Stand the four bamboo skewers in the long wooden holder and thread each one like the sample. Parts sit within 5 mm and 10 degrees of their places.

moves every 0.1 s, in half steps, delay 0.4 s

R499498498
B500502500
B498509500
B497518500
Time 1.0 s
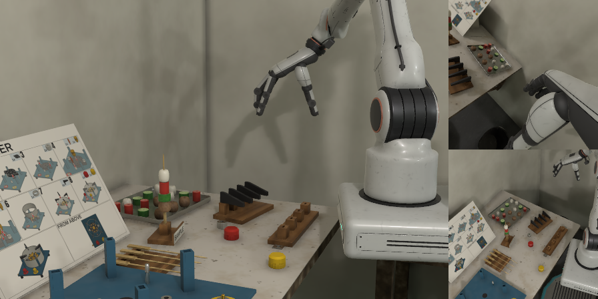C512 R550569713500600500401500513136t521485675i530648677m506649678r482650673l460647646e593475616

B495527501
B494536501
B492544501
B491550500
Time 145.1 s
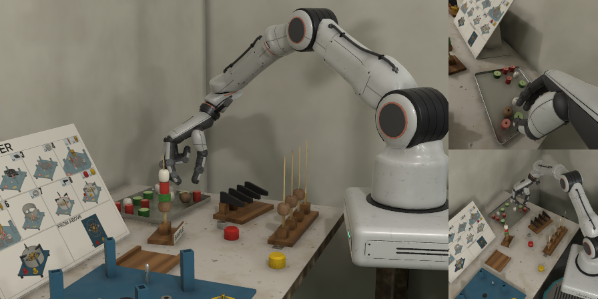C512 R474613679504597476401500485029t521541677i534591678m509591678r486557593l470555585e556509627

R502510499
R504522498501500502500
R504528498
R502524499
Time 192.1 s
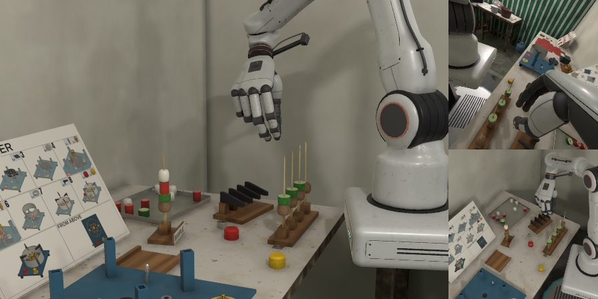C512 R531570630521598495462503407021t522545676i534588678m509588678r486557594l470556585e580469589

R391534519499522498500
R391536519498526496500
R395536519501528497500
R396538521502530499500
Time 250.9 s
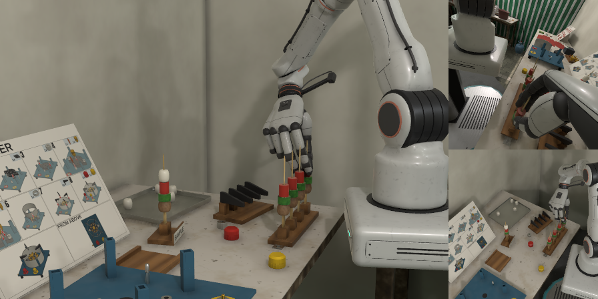C512 R555595639525596487457499410021t521545677i534587678m509587678r486558587l469557578e582475604

Rr500500503
Rr500500503
R499496498
R499474498
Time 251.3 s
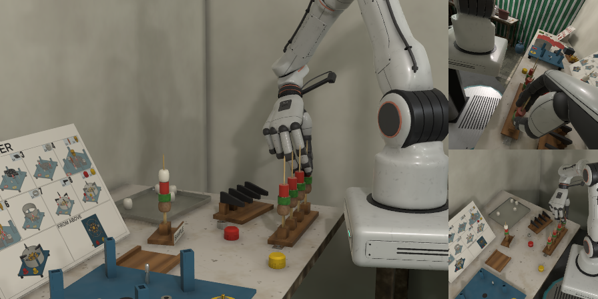C512 R555595639525596487457499410022t521545677i534588678m509588678r486558590l470555583e582475604

R500446500
R500416500
R496402500t500499500i499502500m500501500
R473408509499508498500
R446432518498516496500
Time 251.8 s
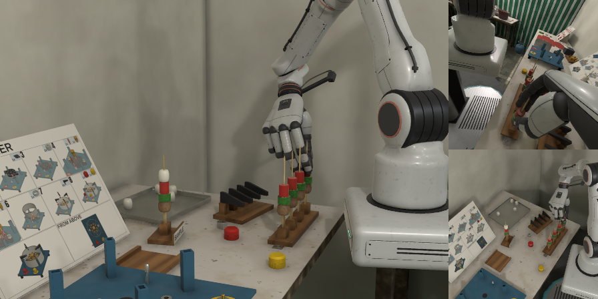C512 R555593639525596487457499410022t521545677i534588678m509588678r486558594l470556584e582474603

R420470529496524497500
R403500535496528497500
R400524537497528499500
R399532535500528500500
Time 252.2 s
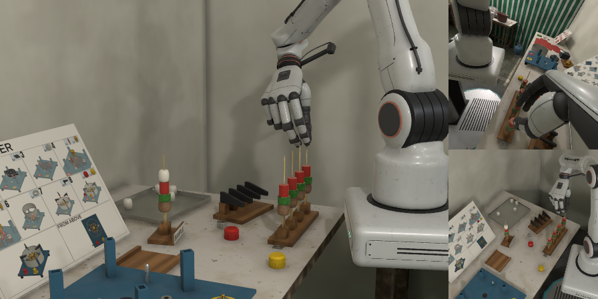C512 R552574640525596487455500411024t521544677i533589678m509589678r486558594l470556584e585470596

R401540534500526500500
R405544534500526500500
R407548533503526501500
R411552531503524501500
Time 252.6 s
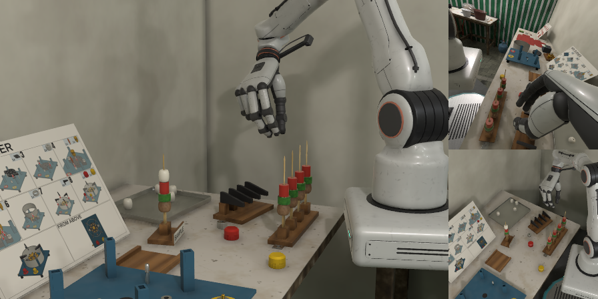C512 R534572647524595480440499420024t521544677i533589678m509589678r486558594l470556584e578476604

R410556530501522502500
R412560531501522502500
R415560531503524501500
R414560530504524503500
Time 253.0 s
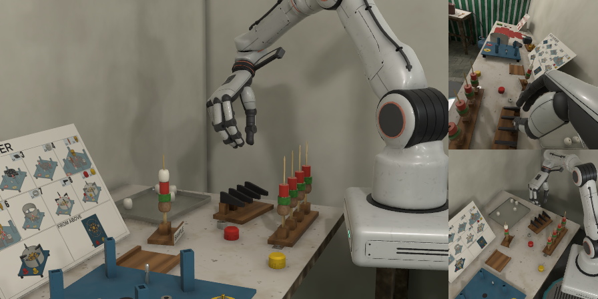C512 R513581654521595475425499433024t521544677i533589678m509589678r486558594l470556584e569485613

R414560530504522503500
R414562530503522501500
R415562531501522502500
R422556528501522502500
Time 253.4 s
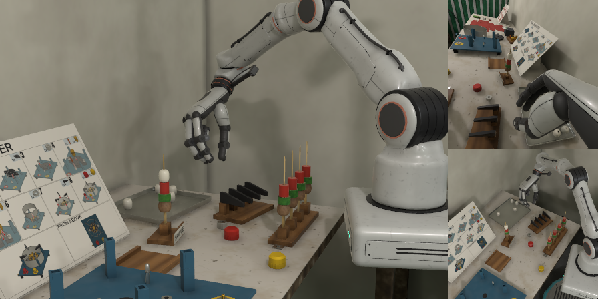C512 R493593661518594471415500447024t521544677i533589678m509589678r486558594l470556584e560498621

R435546522504518503500
R456530515504512503500
R478516509
hold
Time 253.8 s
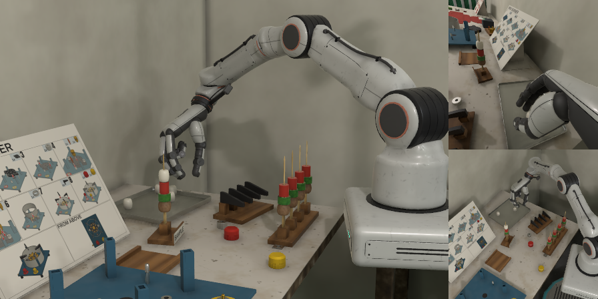C512 R475606668514594468408500460024t521544677i533589678m509589678r486558594l470556584e552515627

hold
R501498497501502502500
hold
hold
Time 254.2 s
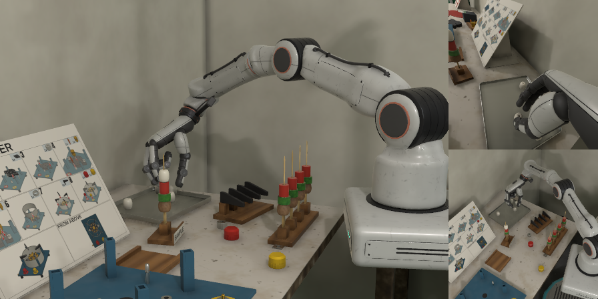C512 R464613672511594467405500469025t521544677i533589678m509589678r486558594l470556584e548526629

hold
hold
R502496499
hold
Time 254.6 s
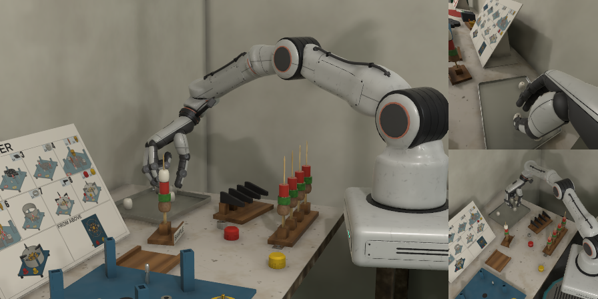C512 R464614672510594468405499470025t521544677i533589678m509589678r486558594l470556584e548525629

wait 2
R504510498
R504522498
R504528498
R501524497
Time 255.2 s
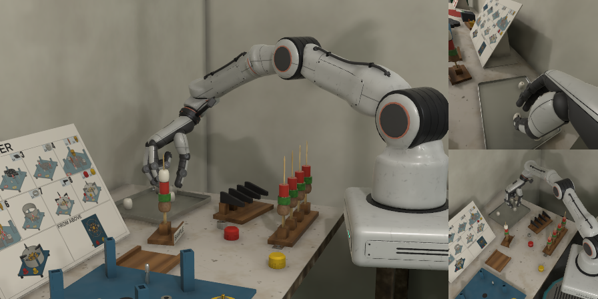C512 R464613672510594468405499470025t521544677i533589678m509589678r486558594l470556584e548525629

R501522497
R501518497
hold
hold
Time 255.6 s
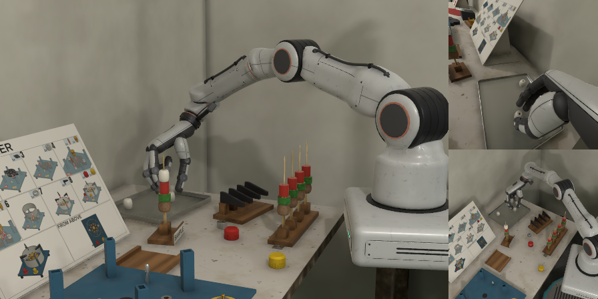C512 R464617672510594468405499470025t521544677i533589678m509589678r486558594l470556584e548527630

R502498499
Rt501503500i500496500m500497500
Rt501506500i500494500m500494500
Ri500494500
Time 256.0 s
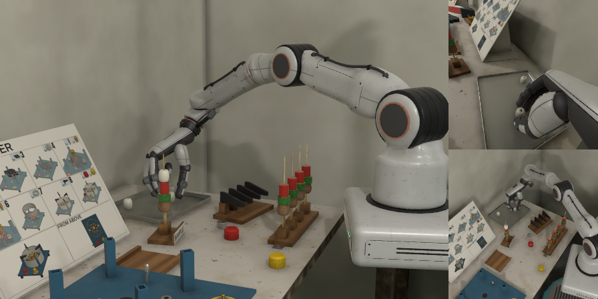C512 R464622672510594468405499470024t521544677i533589678m509589678r486558594l470556584e548530630

Rt500501500i500493500m500498500
Rt500504499i500497499m500498499r500500499
Rt500505498r499500496l500500497
Rl500500496
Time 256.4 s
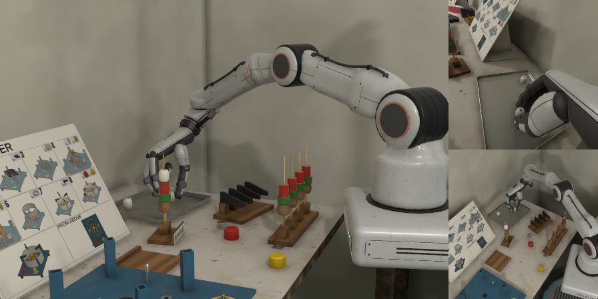C512 R464621672510594468405499470018t521546677i533586679m509586678r486558594l470556584e548530630

Rr500500496
Rt501504499r500501496l501501497
hold
hold
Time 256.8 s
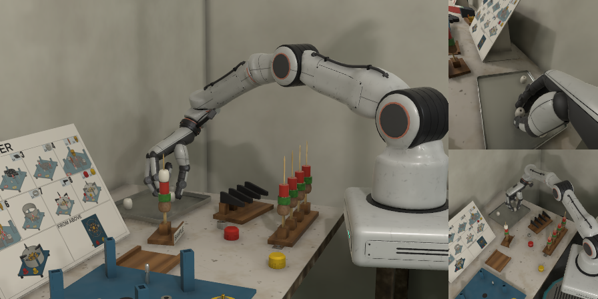C512 R464622672510594468405499470017t521546677i534584679m509585678r486558591l470556583e548530630

R501472497
R504446496
R516426483500494500500
R532426466500488500500
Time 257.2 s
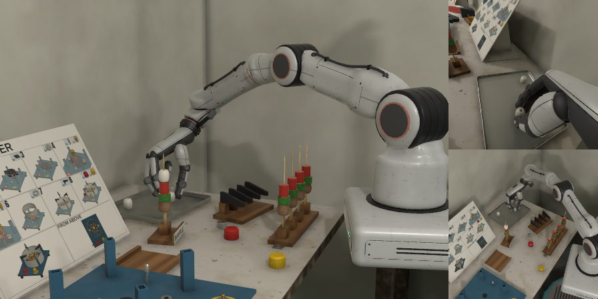C512 R464622672510594468405499470017t521546677i534584678m509585678r486558587l470557579e548530630

R546430448500484500500
R559438435500482500500
R565442429500480500500
R564440427499478498500
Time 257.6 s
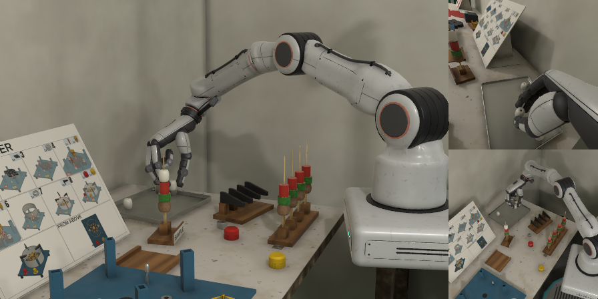C512 R466611670510594468406499467017t521547677i534584678m509585678r486558587l470557579e549522629

R563440428499478498500
R563442430497478499500
R567440428497476499500
R564442427497476499500
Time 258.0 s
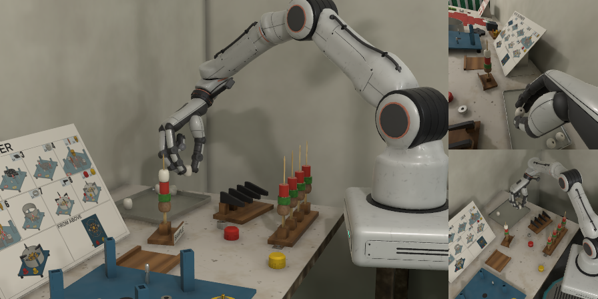C512 R479597656514595471411499455017t521547677i534584678m509585678r486558587l470557579e555502620

R566444427499478498500
R568446426498478496500
R568450426496476497500
R568458426497476499500
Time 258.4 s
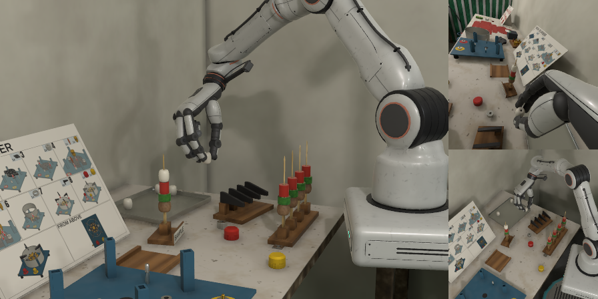C512 R492585642518595474419499441017t521547677i534584678m509585678r486558587l470557579e562486610

R572462421497474499500
R572466421497474499500
R573474419497474499500
R572482421498474496500
